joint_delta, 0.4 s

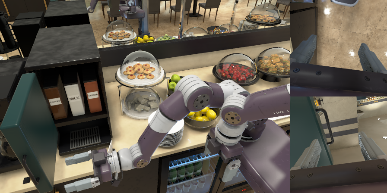R joints -4 52 6 90 4 -58 -2, 736 -153 1258, 100 1 0, -1 100 0, 85. L joints -47 9 2 116 0 53 47, 282 -52 1260, 0 0 -100, 0 100 0, 94. Torso joints 891. Camera 610 255 1817, -22 -77 -60, -96 29 -1

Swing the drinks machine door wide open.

done
